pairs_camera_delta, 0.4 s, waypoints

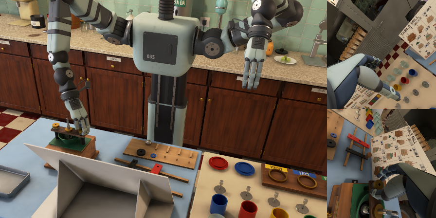R -299 74 1056, -5 85 52, 57 45 -69, 32, tips 13 17 105, 20 62 106, 6 61 105, -8 34 55. L 242 -89 832, -5 86 51, 25 -48 84, 81, tips 13 10 103, 18 -89 104, 3 -89 105, -11 -90 102. Base. Camera 776, 6 -86 -51

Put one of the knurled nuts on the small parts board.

R: position x=+0 y=+0 z=-1 rotation rx=-2.4 ry=+38.3 rz=+23.4 grip=-1 thumb thumb_x=+0 thumb_y=+0 thumb_z=+0 index index_x=+0 index_y=+0 index_z=+0 middle middle_x=+0 middle_y=+0 middle_z=+0 ring ring_x=+0 ring_y=+0 ring_z=-1 | L: position x=+1 y=+1 z=+0 | base forward=+0 left=+0 turn_left=+0.0
